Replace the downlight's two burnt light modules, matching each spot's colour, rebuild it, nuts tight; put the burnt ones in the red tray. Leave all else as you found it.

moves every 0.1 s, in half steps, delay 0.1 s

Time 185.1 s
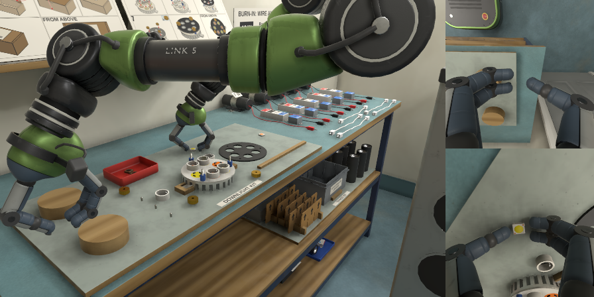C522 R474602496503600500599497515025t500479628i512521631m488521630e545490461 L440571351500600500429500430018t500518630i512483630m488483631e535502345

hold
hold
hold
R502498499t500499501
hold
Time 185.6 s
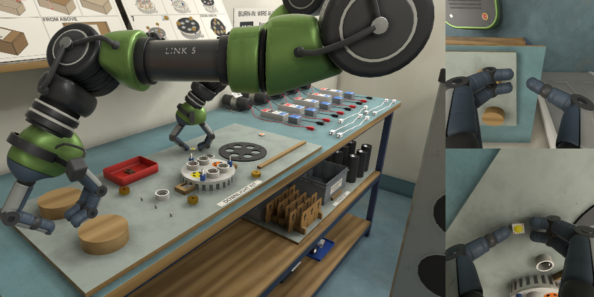C522 R475602496503600500599497515026t500478629i512521631m488521630e546491460 L439571351500600500429500430018t500518630i512483630m488483631e535502345

Rt500505500i500495500m500495500
hold
Rt500505500i500495500
Rt500505500i500495500m500495500
Rt500505500i500495500m500495500
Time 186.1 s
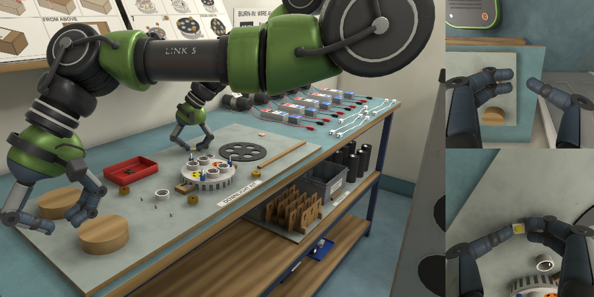C522 R475602496503600500599497515017t500483630i512516630m488517630e546491460 L439571351500600500429500430018t500518630i512483630m488483631e535502345

Rt500505500i500495500m500495500
Rt500501500i500501500m500495500
Rt500502498i500499499m500499499
Rt500504497i500497498m500498498
hold
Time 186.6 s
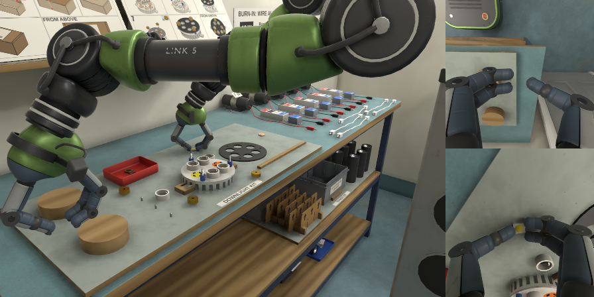C522 R475601496503600500599497515011t500485630i512514631m488513631e546491460 L440571351500600500429500430018t500518630i512483630m488483631e535502345

Rm500497499
Rt500502500m500497499
Rt500502500
Rt500503499i500496498
hold
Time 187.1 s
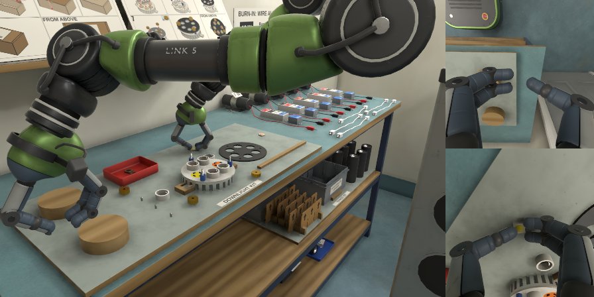C522 R475601496503600500599497515008t500488628i512513630m488513631e546491460 L439571351500600500429500430018t500518630i512483630m488483631e535502345

Rt500504498i500495498m500496498
hold
hold
R502490499
R502478499
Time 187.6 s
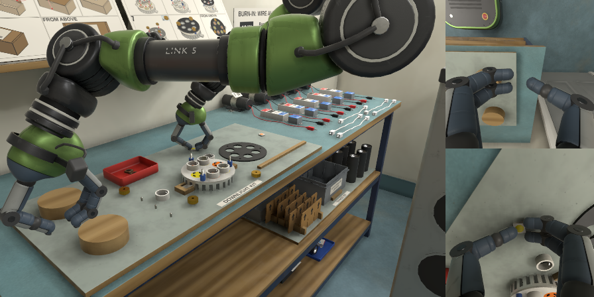C522 R475601496503600500599497515008t500488628i512513631m488514631e546491460 L439571351500600500429500430018t500518630i512483630m488483631e535502345

R502458499
R503438496500496500500
R503416489500482500500
R507406478502462499500t500505497i500495498m500495498
R509426461501430497500
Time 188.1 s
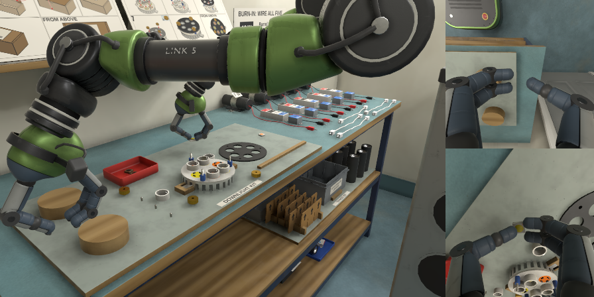C522 R474591495503600501598497519008t500488628i512513630m488513630e553496455 L439571351500600500429500430018t500518630i512483630m488483631e535502345

R509456448501400497500
R508484437499378498500
R506494434497368499500
R507498431496364500500
R509498430497364499500
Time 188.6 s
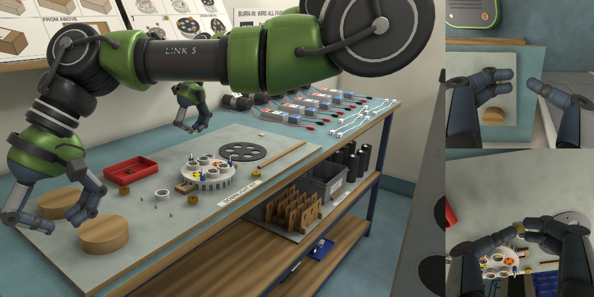C522 R476584485503600504560495580008t500488628i512513631m488513631e555497453 L439571351500600500429500430018t500518630i512483630m488483631e535502345

R509498430497364499500
R510500429496364497500
R509498430496364497500
R509498430496366497500
R509498430499366498500
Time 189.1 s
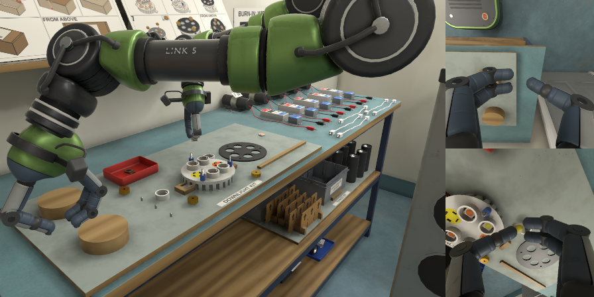C522 R477584471499600504470495595008t500488628i512513631m488513631e546493452 L439571351500600500429500430018t500518630i512483630m488483631e535502345

R509498432499366498500
R509498432499366498500
R511498431498366496500
R511498431499366498500
R511498431501366497500
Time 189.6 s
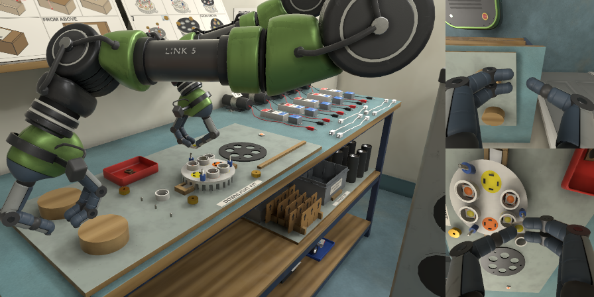C522 R479584456496600501403496522008t500488628i512513631m488513631e541492442 L439571351500600500429500430018t500518630i512483630m488483631e535502344

R509498432499368498500
R509502432501368497500
R510510436500374500500
R511524443500388500500
R509538461500422500500
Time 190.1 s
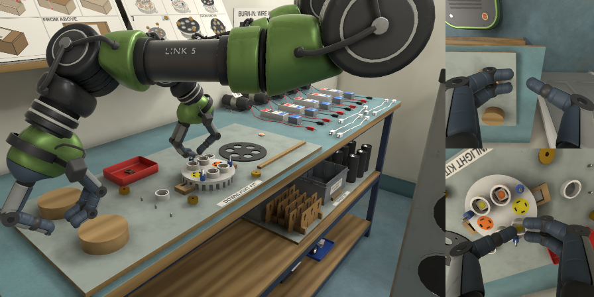C522 R480584443497600498418497443008t500488628i512513631m488513631e547496434 L439571350500600500429500430018t500518630i512483630m488483631e535502345

R505546479
R503538494500484500500
hold
hold
hold
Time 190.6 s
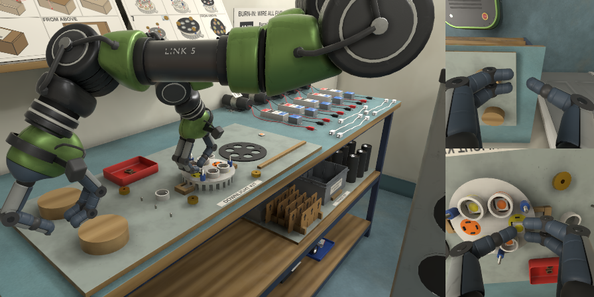C522 R481592440498600497435497424008t500488628i512513631m488513631e547496431 L439571351500600500429500430018t500518630i512483630m488483631e535502345

hold
hold
hold
R503502501502500499500
R501504502
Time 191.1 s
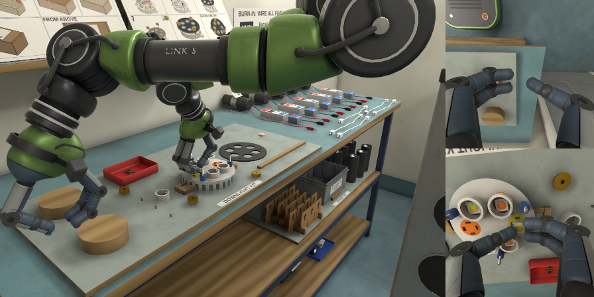C522 R481592440498600497435497424008t500488628i512513631m488513631e548496431 L439571350500600500429500430018t500518630i512483630m488483631e535502345

R502508504503500496500
R502510504503502496500
R504510503
R503508501
R503508501
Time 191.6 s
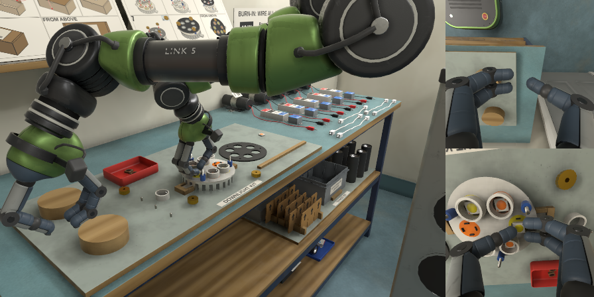C522 R481593440500600499435500424008t500488628i512513631m488513631e544495431 L439571351500600500429500430018t500518630i512483630m488483631e535502345

R502506499t500506496m500496498
R503506501
R503506501
R503506501
R503498501
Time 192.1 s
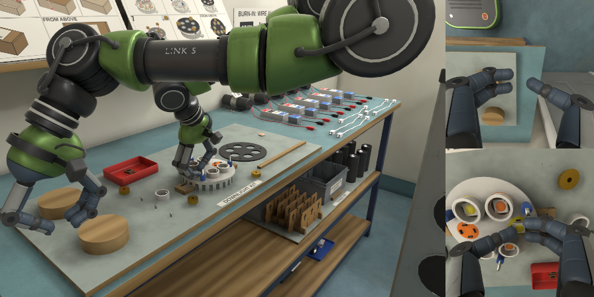C522 R481595440500600499435500424008t500488628i512513631m488513631e543494431 L439571350500600500429500430018t500518630i512483630m488483631e535502345

hold
hold
hold
hold
hold
Rt500504498i500497498m500497498
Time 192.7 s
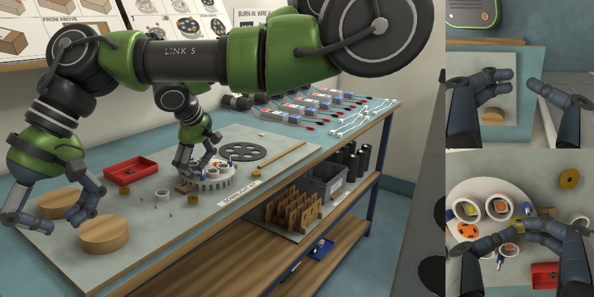C522 R481595440500600499435500424008t500488628i512513631m488513631e543494431 L439571351500600500429500430018t500518630i512483630m488483631e535502345

Rt500501500i500499500m500499500
Rt500499500i500501500m500501500
Rt500497500i500503500m500503500
Rt500496500i500504500m500504500
Rt500495501i500506500m500506500
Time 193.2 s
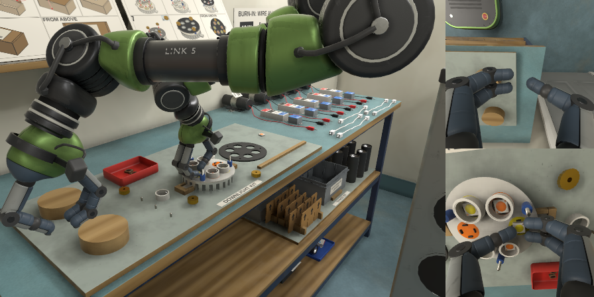C522 R481594440500600499435500424011t500486628i512514631m488514631e543494431 L439571351500600500429500430018t500518630i512483630m488483631e535502345

Rt500495501i500504500m500504500
Rt500496501
hold
hold
R502496499t500499501
R502484499
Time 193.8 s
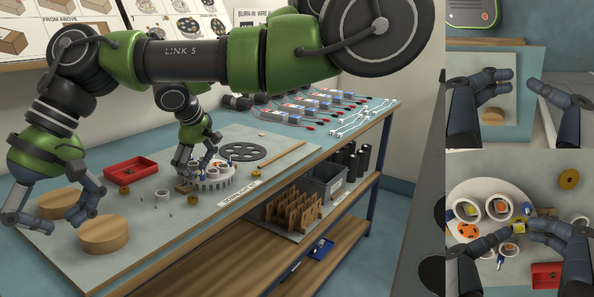C522 R481594440500600499435500424021t500481629i512519631m488519631e543494431 L439571351500600500429500430018t500518630i512483630m488483631e535502345

R502472499499500503500
R504462500497500504500
R505464502497500504500
R504474500497500504500
hold
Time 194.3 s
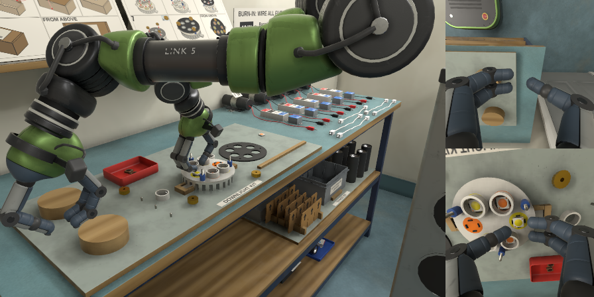C522 R481590440499600498435498424022t500480630i512519631m488519631e548496431 L439571351500600500429500430018t500518630i512483630m488483631e535502345

hold
hold
hold
R495500494500484500500t500495500i500506500m500506500
R485498488500466500500t500492500i500508500m500508500
R471498475502442499500
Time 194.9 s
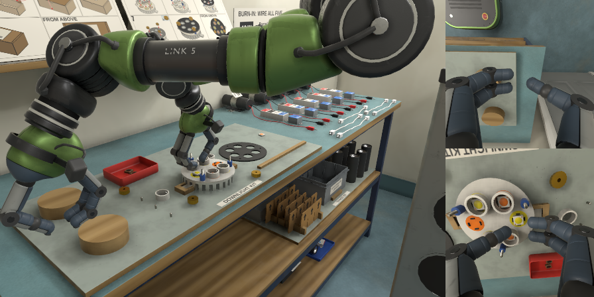C522 R481588440498600498436497424024t500479630i512520631m488520631e550497431 L439571351500600500429500430018t500518630i512483630m488483631e535502345

R460498467502422499500
R451498458503404501500
R446498454503394501500
R445498452503390501500
R445500452503390501500
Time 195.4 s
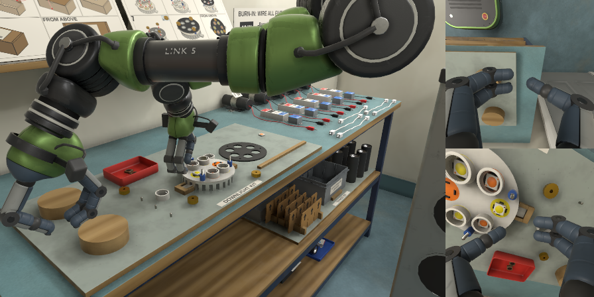C522 R471588432500600498492498400038t500472630i512527631m488527631e548496427 L439571350500600500429500430018t500518630i512483630m488483631e535502345

R447504455504396503500
R455510461502408504500
R470520473502436504500
R485530485501464502500
R495526494
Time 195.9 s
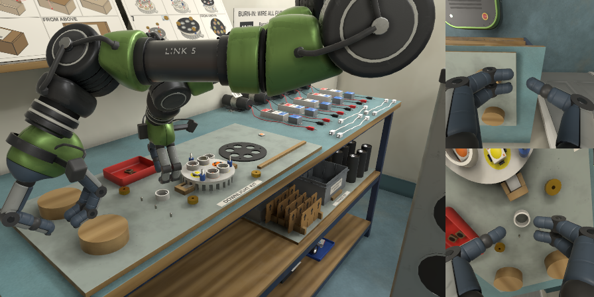C522 R462590425501600500551500414038t500472630i512527631m488527631e547495425 L439571350500600500429500430018t500518630i512483630m488483631e535502345

hold
hold
hold
hold
hold
R504512500
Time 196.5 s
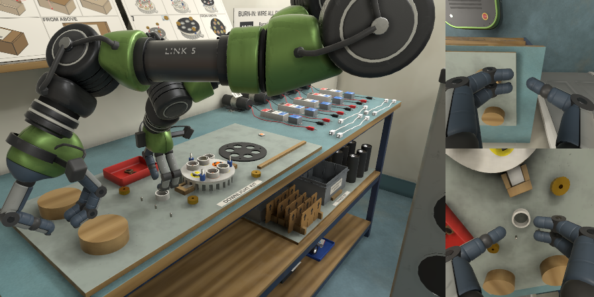C522 R461593424500600500556500417038t500472630i512527631m488527631e544494424 L439571351500600500429500430018t500518630i512483630m488483631e535502345

R504526500498502501500
R504536500
R504536500
R504532500
R504524500501500502500
